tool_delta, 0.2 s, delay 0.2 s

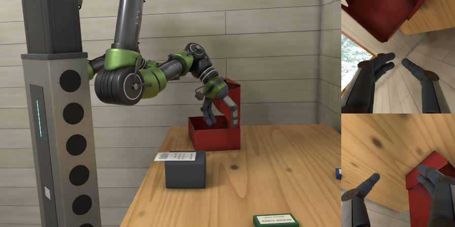R 161 273 1223, 20 98 9, -68 8 73, 80, tips 0 -49 145, 12 48 147, -12 48 147. L 17 153 1619, 96 27 -4, -13 61 78, 14, tips 0 16 146, 12 -15 147, -12 -15 146. Base. Camera 1187, -1 19 98, 100 4 0

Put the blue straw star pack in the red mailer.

R486361529508502546501t500500500i500500500m500500500 L500500500500500500501t500500500i500500500m500499501 B500500500
